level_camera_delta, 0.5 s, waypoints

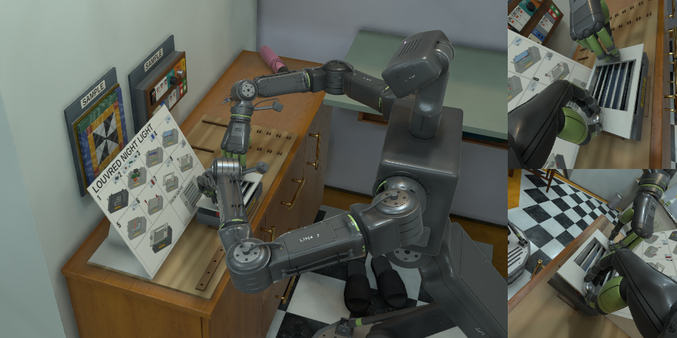R -20 1088 1433, -1 100 -4, -19 -4 -98, 14, tips 9 32 124, 24 60 125, 6 62 125, -10 43 56, -22 42 51. L -77 1086 1279, -2 100 4, 33 4 -94, 15, tips 14 -31 124, 24 -61 125, 6 -61 125, -10 -40 60, -21 -40 54. Base. Camera 1181, 1 61 80, 100 -2 0

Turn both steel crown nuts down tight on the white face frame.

R500500499500567500486t514523492i497489496m500489495r500500500l501499501 L500500500500500500485t503482494i498509497m500510496r500498496l500499497 B500500500
